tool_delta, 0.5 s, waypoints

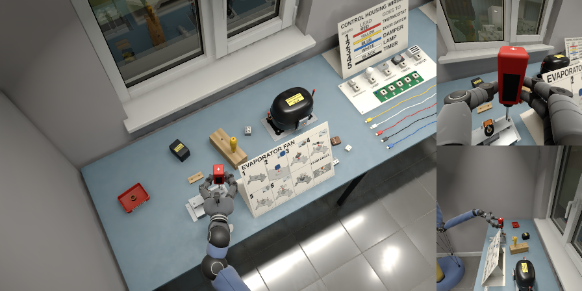R -59 1385 546, -2 33 94, 100 2 1, 35, tips 0 -28 176, 15 29 178, -15 29 178. Base. Camera 1642, -4 89 45, 100 4 0

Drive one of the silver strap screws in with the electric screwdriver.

R494506510500500500485t500530487i500475491m500477492 B500500500
